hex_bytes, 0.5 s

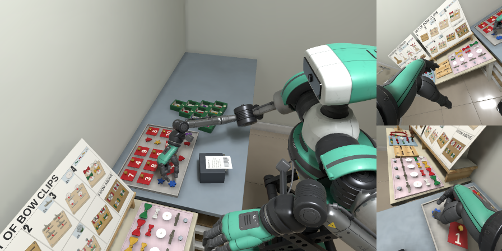R -74 860 682, 22 91 -36, -85 0 -53, 10, tips 15 29 124, 15 65 126, 6 43 74, -10 40 66, -22 39 59. L 102 568 266, 1 100 0, 100 -1 -9, 96, tips 15 12 123, 21 -106 124, 4 -106 125, -13 -107 122, -28 -104 102. Base. Camera 928, 0 64 77, 100 0 0

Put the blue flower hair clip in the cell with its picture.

7C680089E800800800E33800800800800800800800800800800800800800800800800800800800800800000800800800800800800800800800800800800800800800800800800
